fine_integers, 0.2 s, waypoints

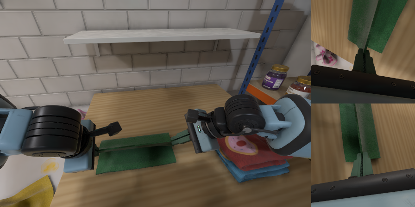R 504 -121 914, 36 58 -73, 88 5 47, 2. L 502 129 909, 47 1 -88, -88 -3 -47, 3. Base. Head -9 34. Camera 223 -13 1259, 82 -12 -56, -15 -99 0
50412,-12135,91384,-17862,-22007,-11124,242,50229,12941,90920,-19780,19142,-4763,320,0,0,0,-1507,6006

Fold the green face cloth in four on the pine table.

49241,-12168,89756,-17754,-22352,-11825,0,49243,12870,89483,-19346,18751,-5238,478,0,-6,3,-1526,6013
